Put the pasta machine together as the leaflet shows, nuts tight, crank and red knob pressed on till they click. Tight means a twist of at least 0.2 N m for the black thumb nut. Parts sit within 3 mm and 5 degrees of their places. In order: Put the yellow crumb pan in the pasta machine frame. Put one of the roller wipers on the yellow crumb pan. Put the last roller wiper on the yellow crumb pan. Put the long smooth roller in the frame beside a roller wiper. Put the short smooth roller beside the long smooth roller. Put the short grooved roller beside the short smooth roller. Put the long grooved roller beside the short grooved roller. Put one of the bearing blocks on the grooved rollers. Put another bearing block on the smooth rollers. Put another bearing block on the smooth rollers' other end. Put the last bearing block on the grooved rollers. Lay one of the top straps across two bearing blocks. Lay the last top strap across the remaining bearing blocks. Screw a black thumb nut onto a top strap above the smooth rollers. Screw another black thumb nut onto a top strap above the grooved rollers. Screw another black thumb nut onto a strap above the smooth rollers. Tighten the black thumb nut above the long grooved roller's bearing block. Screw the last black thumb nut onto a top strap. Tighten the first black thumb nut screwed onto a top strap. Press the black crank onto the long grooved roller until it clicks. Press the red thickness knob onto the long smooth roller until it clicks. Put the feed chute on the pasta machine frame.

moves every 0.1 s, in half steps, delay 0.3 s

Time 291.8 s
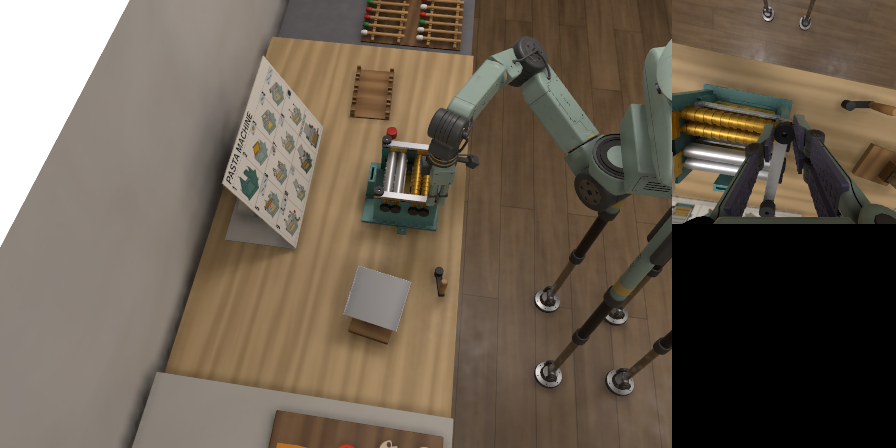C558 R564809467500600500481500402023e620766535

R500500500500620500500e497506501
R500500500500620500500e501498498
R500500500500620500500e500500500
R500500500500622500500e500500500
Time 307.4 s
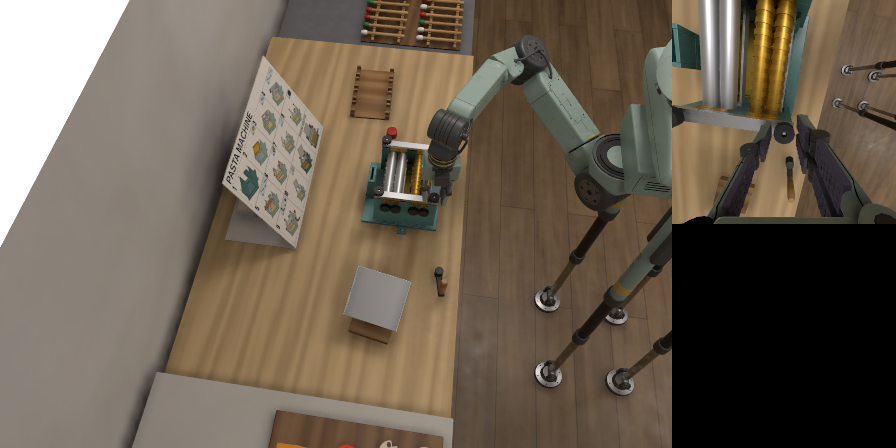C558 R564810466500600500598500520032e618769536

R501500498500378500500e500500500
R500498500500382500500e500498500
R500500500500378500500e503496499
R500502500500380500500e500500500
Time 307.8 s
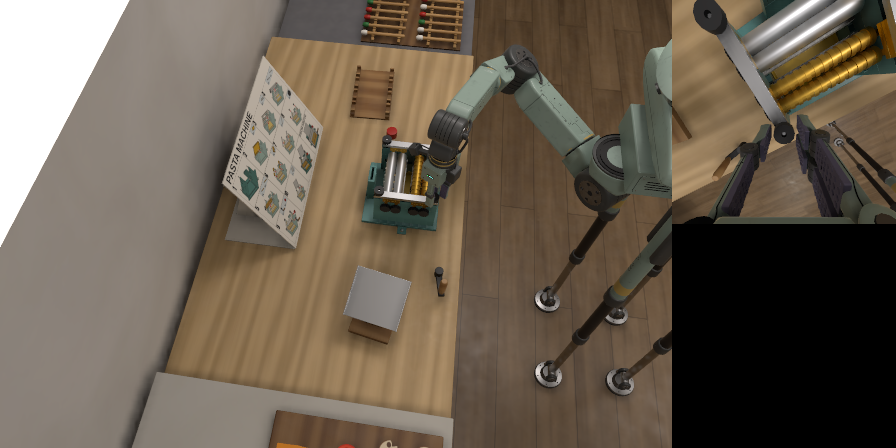C558 R564810466500600500546500589032e615774536

R502500501500378500500e500500500
R500498500500382500500e502498501
R500500500500380500500e498502499
R500500500500380500500e502500501
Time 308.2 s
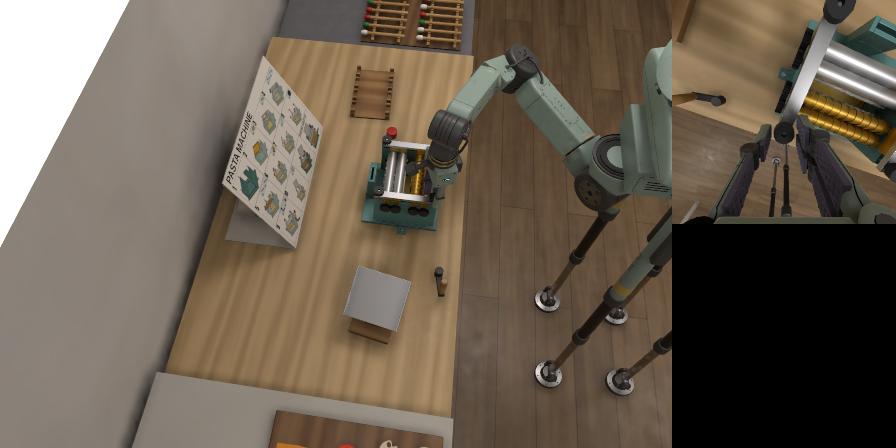C558 R564810466500600500459500591032e615774536

R500500500500380500500e499504502
R502500501500382500500e502500501
R500500500500382500500e502498501
R500500500500378500500e500500500
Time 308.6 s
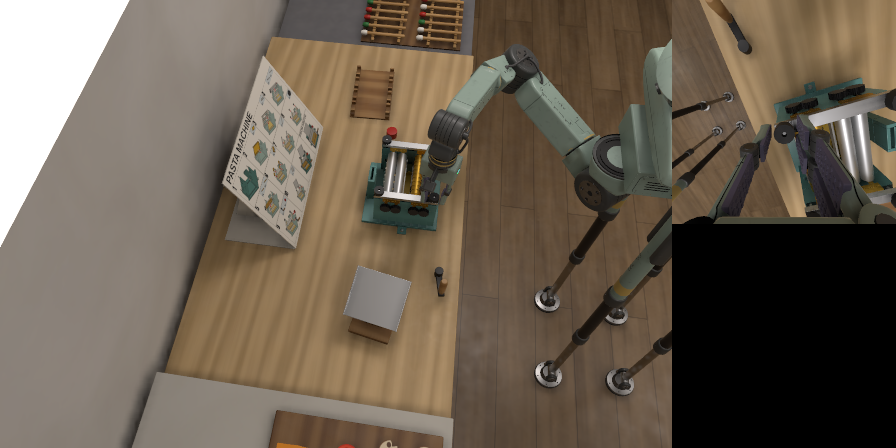C558 R564810466500600500403500525032e615774536

R500500500500380500500e502498501
R499500502500378500500e497506501
R499500502500378500500e500500500
R500500500500382500500e500500500
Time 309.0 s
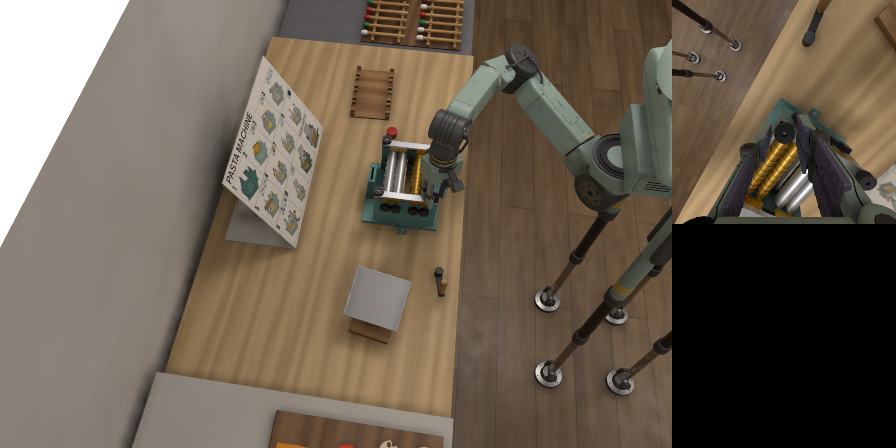C558 R564810466500600500419500441032e615774537

R500500500502380501500e500500500
R500500500500378500500e501496498
R498500499500378500500e498502499
R500500500500386500469
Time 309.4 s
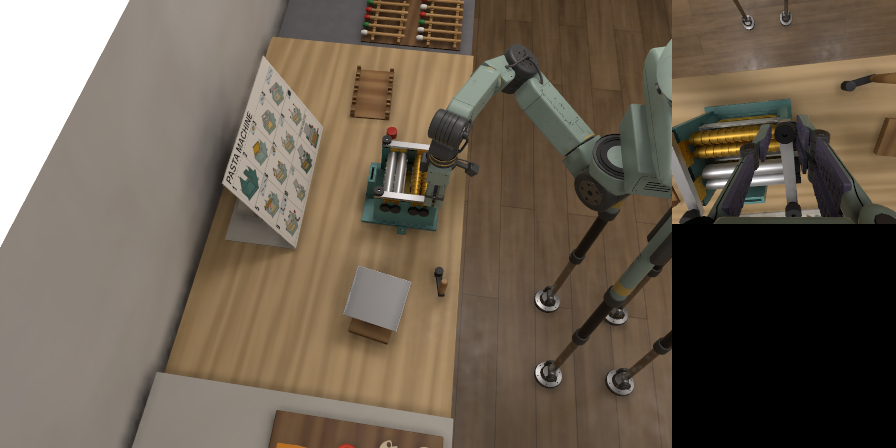C558 R564810467500600500496500400032e615775537

R500500500500430500500
R498502499500474500500
hold
R500500500
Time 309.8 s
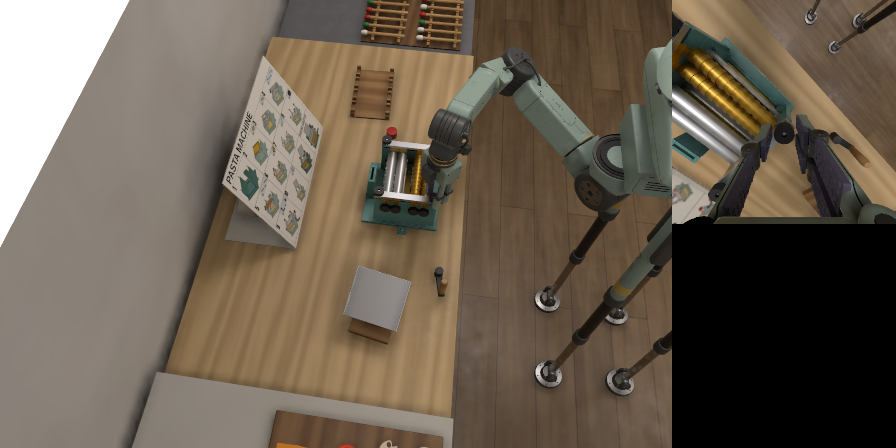C558 R564810467500600500565500424025e614778537

hold
hold
hold
R500500500500550500500
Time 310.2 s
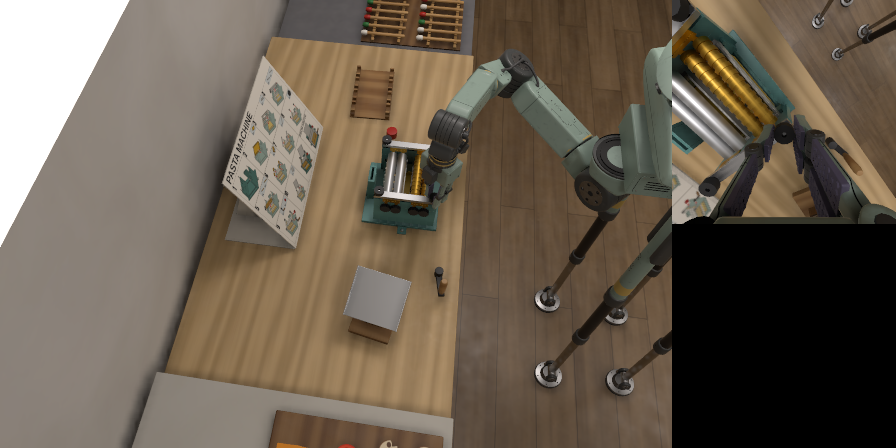C558 R564810467500600500567500425024e613778537

R500500500500600500500e523456500
R500500500500618500500
R500500500500620500500
R500500500500618500500e522462495
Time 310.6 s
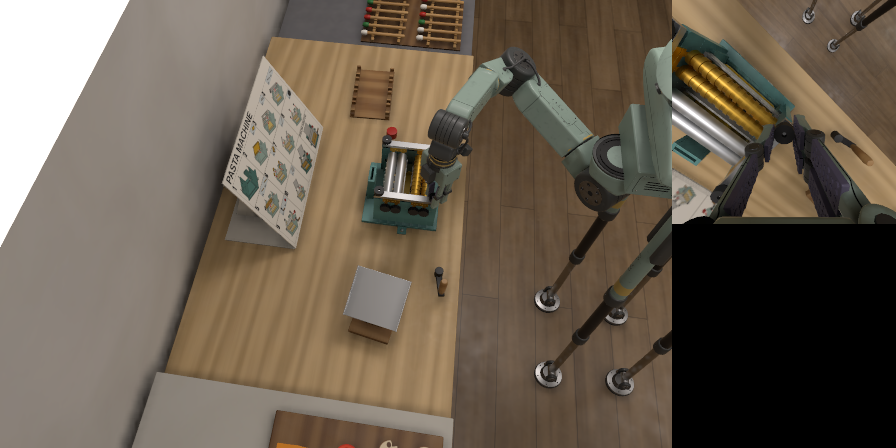C558 R564810467500600500536500407023e616774537

R500500500500620500500e514478497
R500500500500618500500e500500500
R500500500500622500500e500498500
R500500500500620500500e503496499
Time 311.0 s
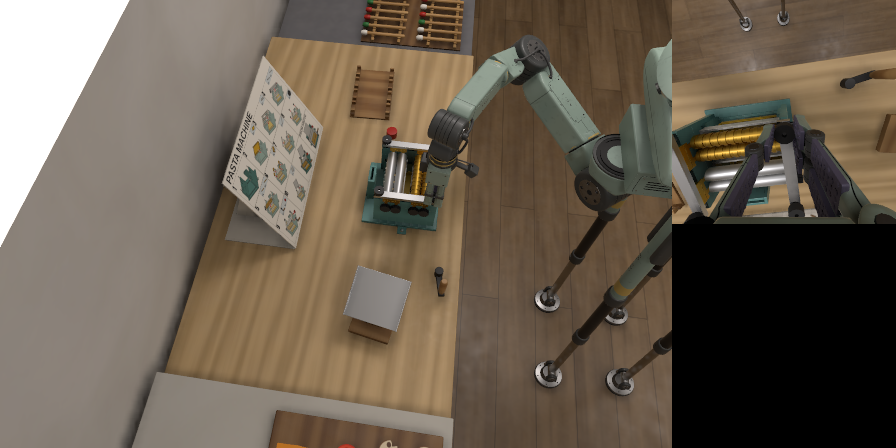C558 R564810466500600500451500413023e620766536

R500500500500622500500e497504501
R500500500500620500500e496508502
R500500500500618500500e500498500
R500500500500620500500e500500500
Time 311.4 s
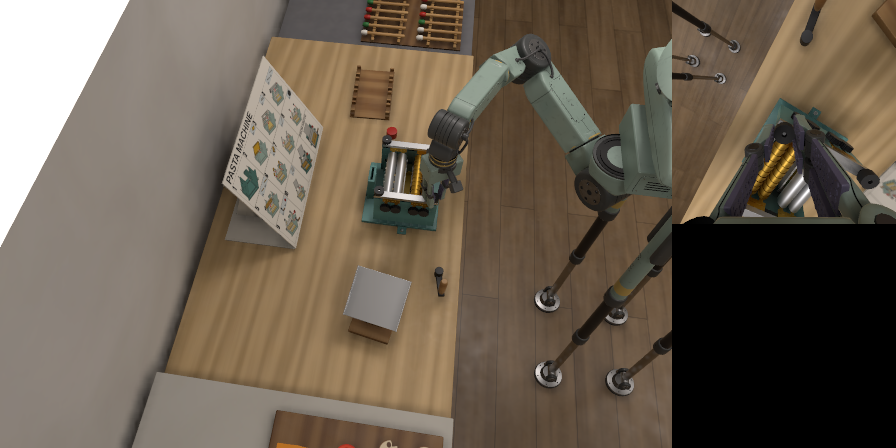C558 R564810466500600500401500486023e620766536

R500500500500620500500e501498498
R500500500500622500500e501498498
R500500500500622500500e500498500
R503500499500620500500e503496499
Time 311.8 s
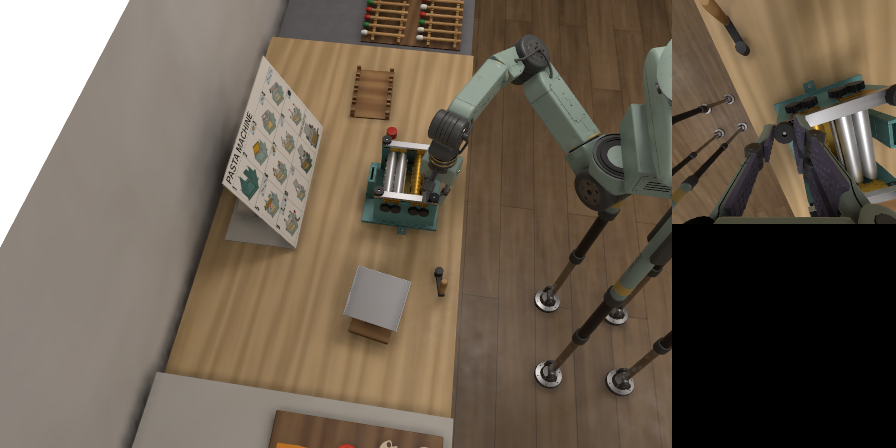C558 R564810466500600500426500567024e620766536

R503500499500622500500e500500500
R503500499500626500500e497506501
R500500500500622500500e501496498
R500500500498620499500e501496498
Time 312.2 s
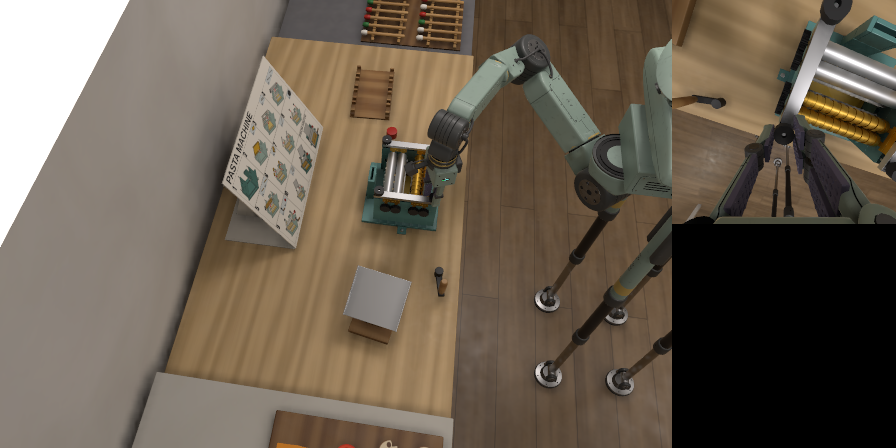C558 R564810466500600500505500600024e620766536

R502500501498624499500e497504501
R501500498500626500500e501496498
R501500503500622500500e503496499
R502500501500622500500e507486497
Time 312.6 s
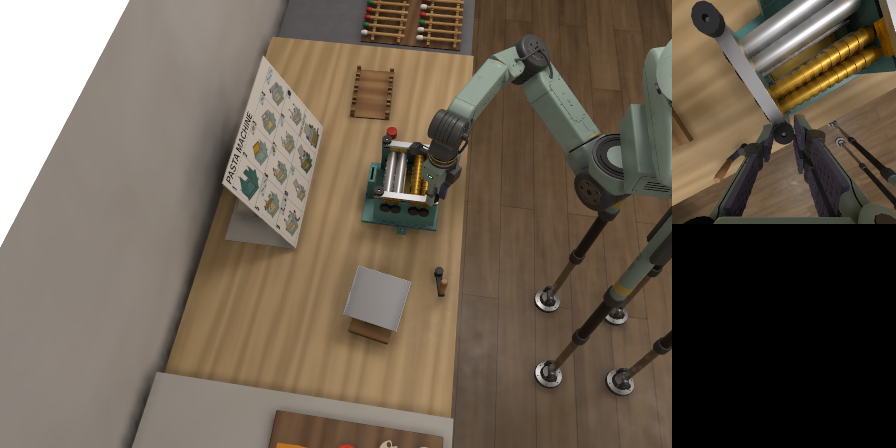C558 R564810466500600500581500558024e620766536

R501500498498612499500
R500500500500576500500
R502500501500530500500
hold
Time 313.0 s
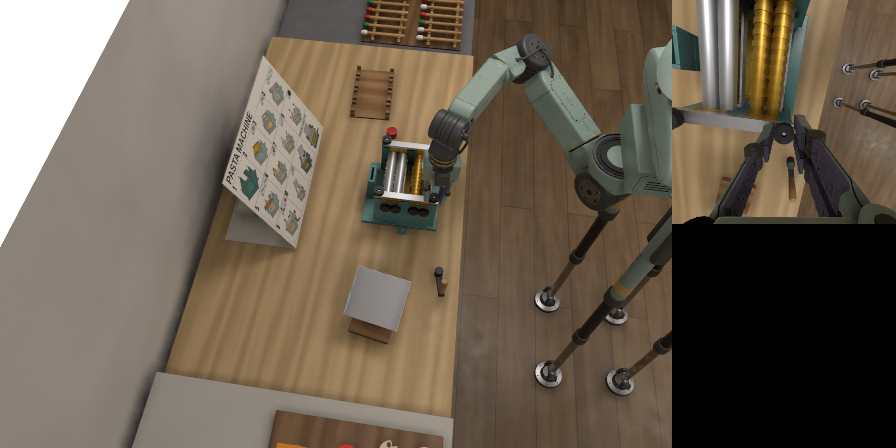C558 R564810466499600500597501476024e622763535

hold
R500500500501500498513
hold
hold
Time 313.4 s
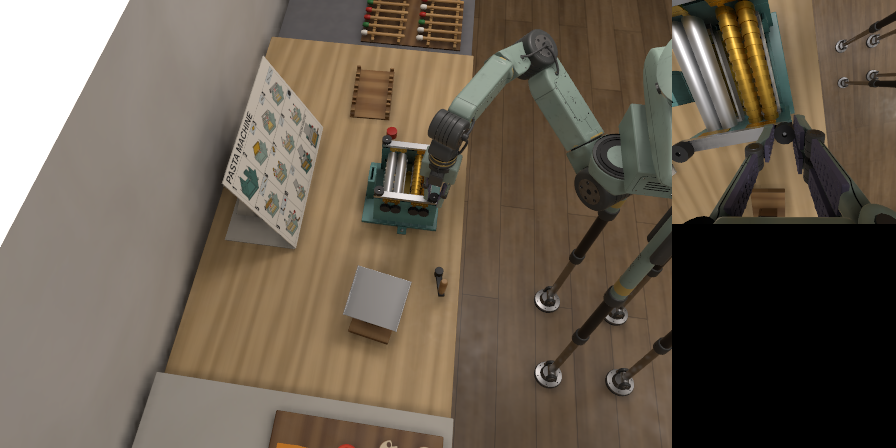C558 R564810467499600500593501464023e623761535

hold
R500498500500494500500
R500490500500454500500
R500480500500410500500e477538507
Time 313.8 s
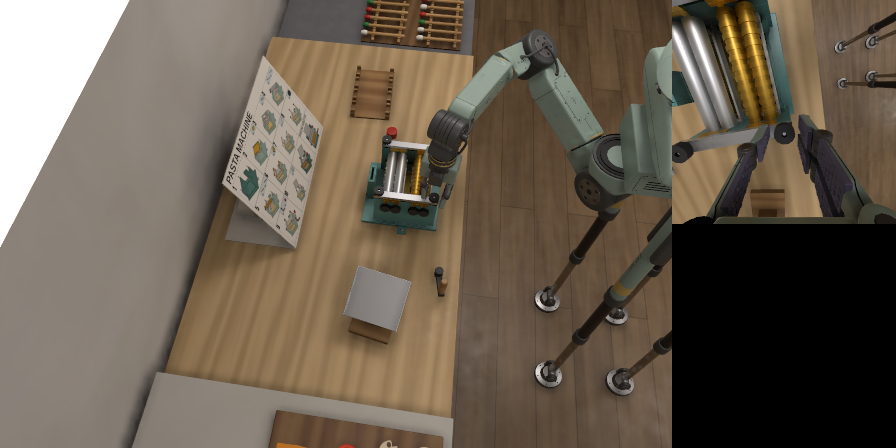C558 R564810467500600500593500464036e622761534

R498476499498390499500e471546506
R496478500500388500500e471542501
R490482501500386500500e469542498
R479488504500386500500e479516492
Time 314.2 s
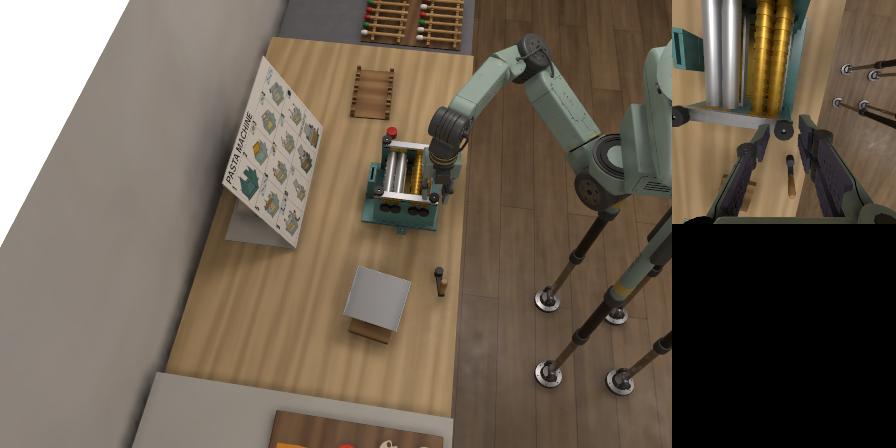C558 R564807467500600500599500517036e619767535

R468494507500386500500e479510488
R461496507502388501500e474516485
R457500505500388500500e479508485
R458500508500390500500e480502483
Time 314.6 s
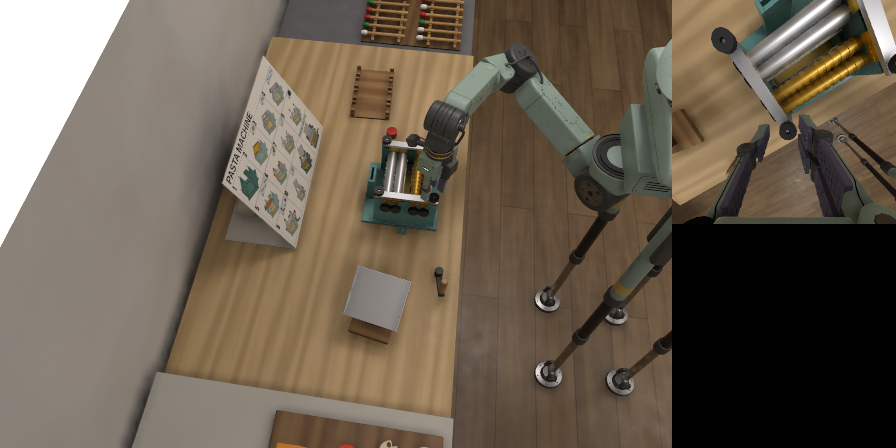C558 R560804467500600500552500585036e613772534

R458500508502392501500e486496485
R456502507501386503500e484500484
R456500507499384502500e485492482
R457500509500386500500e483502483
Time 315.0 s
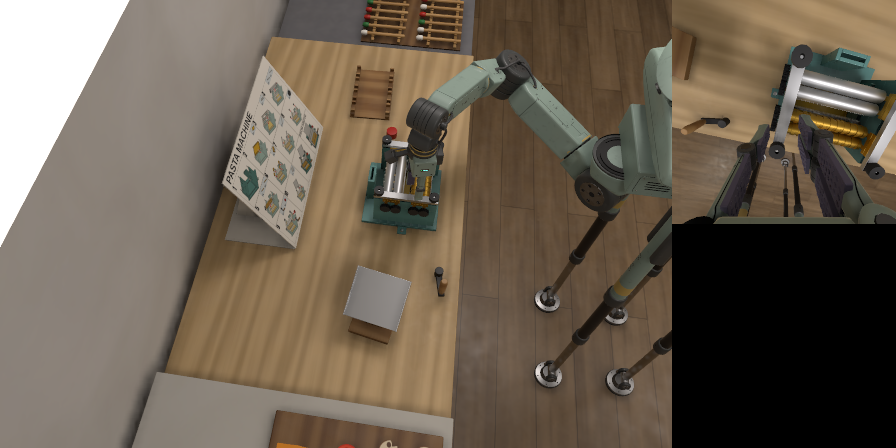C558 R550804469500600500473500596036e609774530

R458498508500386500500e485496482
R456500507500386500500e484498481
R456498507501386503500e479506480
R458502508501386503500e483496478
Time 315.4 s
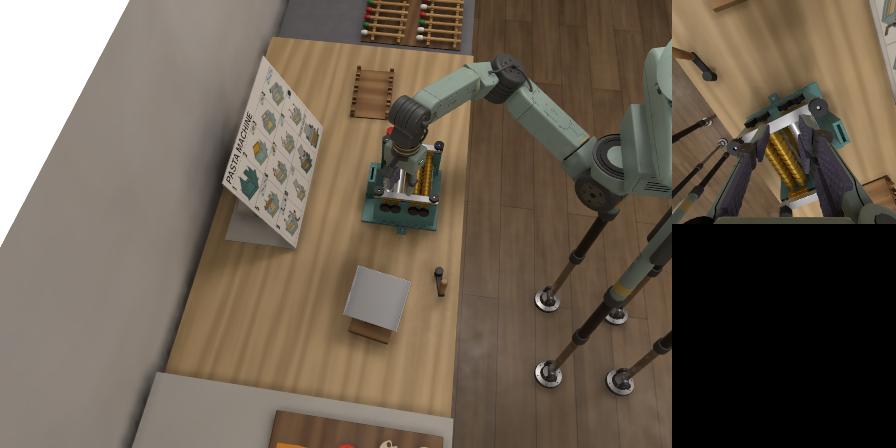C558 R541804470501600500410501543036e605773526

R464506506500388500500e488496481
R474508505500388500500e487508487
R485514502499384502500e495504497
R493520500499386502500e501506505
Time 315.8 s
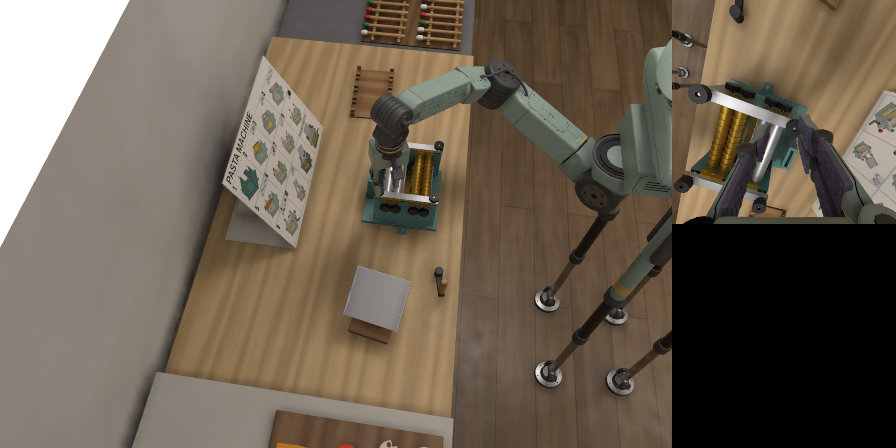C558 R532804472500600500408500461036e601773522

R500522500502388501500e499516506
R500524500502392501464e503504507
R500516500500430500500e507494504
R500504500500474500500
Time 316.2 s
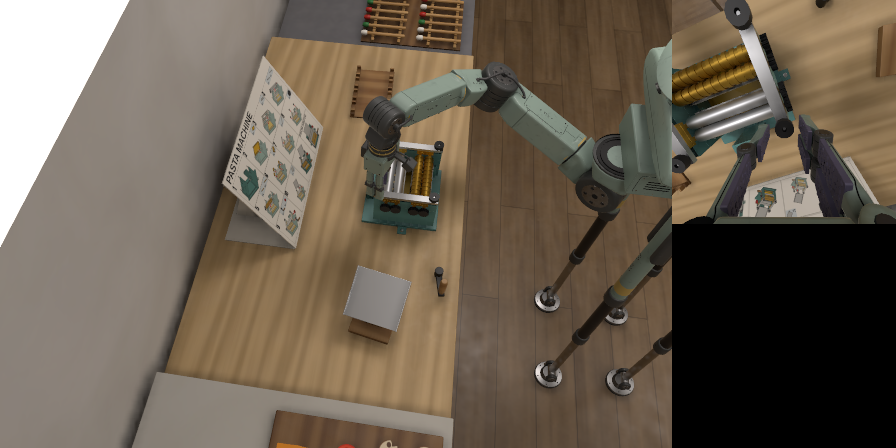C558 R530808472500600500469500405036e600775522

hold
R500500500
hold
hold
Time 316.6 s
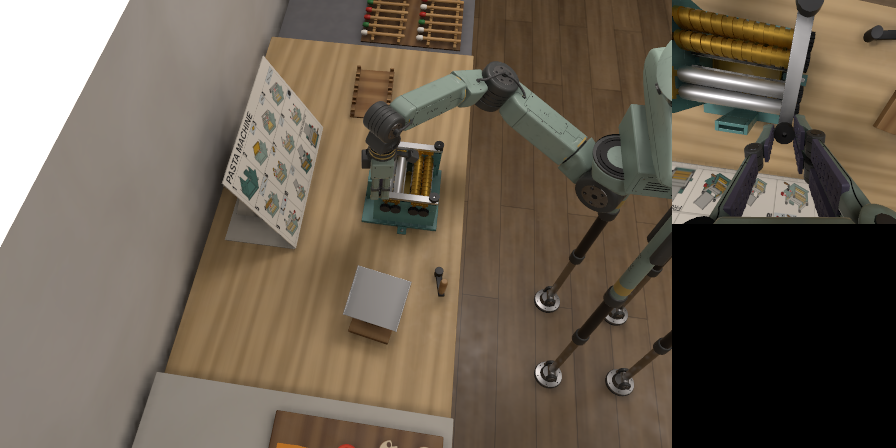C558 R530810472500600500500500400024e601775522

hold
hold
hold
R500500500500548500500
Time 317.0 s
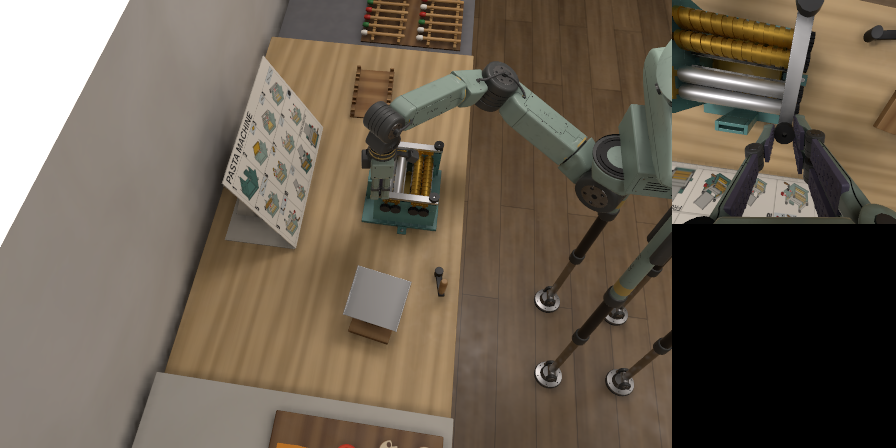C558 R530810472500600500500500400023e601775522

R501500498500598500500
R501500498500616500500
R500500500500618500500
R500500500500618500500
R500500500500618500500
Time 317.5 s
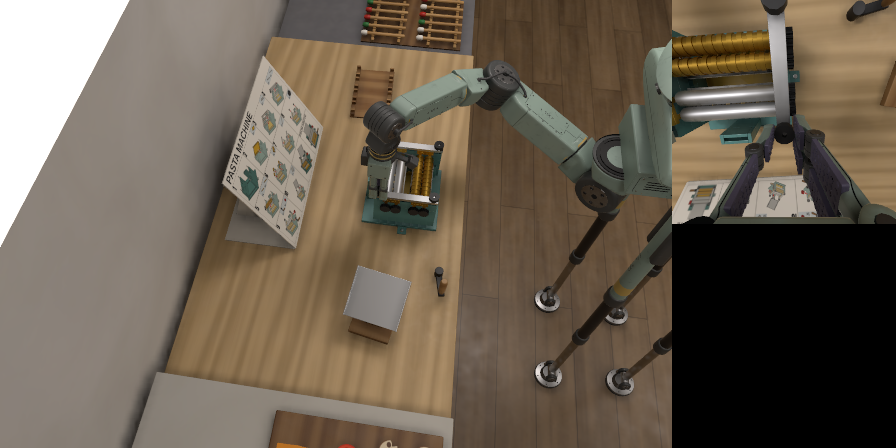C558 R530810472500600500455500411023e602772522

R501500498500618500500
R503500499500620500500e507486500
R502500501500620500500e504492500
R502500501500624500500
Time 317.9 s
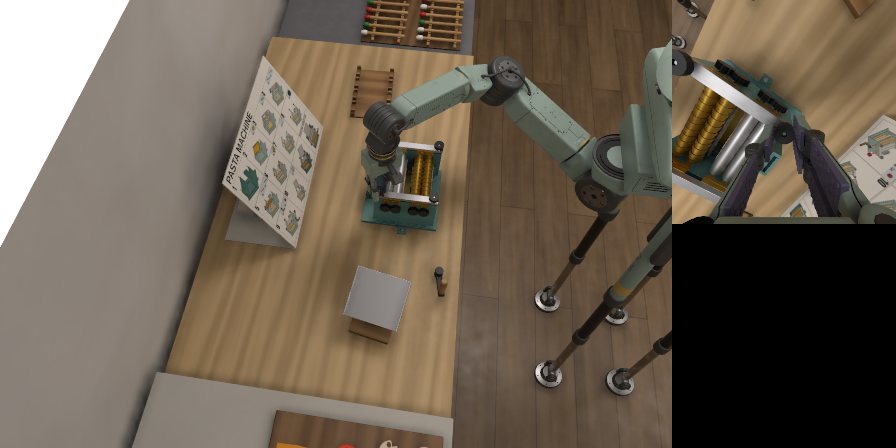C558 R530810472500600500403500477023e604767521

R503500502500622500500e502498501
R504500500500624500500
R503500499498622499500e496508502
R500500500499622497500
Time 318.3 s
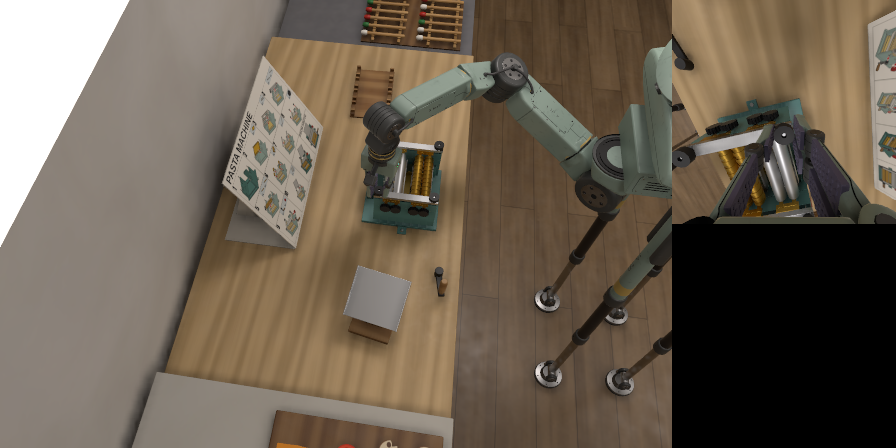C558 R530810472499600500420499560024e605766521

R503500499501622498500e499496497
R504500498500620500500e497504501
R500500500500620500500
R500500500498622499500e498504499
